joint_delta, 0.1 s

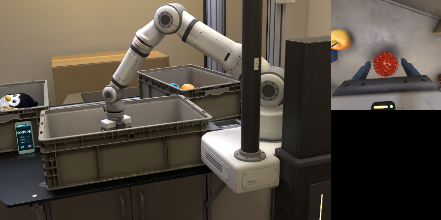R joints -49 52 91 0 37 30, 448 444 51, 0 0 -100, 32 -95 0, 88. Torso joints 561. Base. Camera -1005 674 626, 92 -27 -28, -30 -95 -5

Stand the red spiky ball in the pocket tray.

R500504500500495500500 B500500500
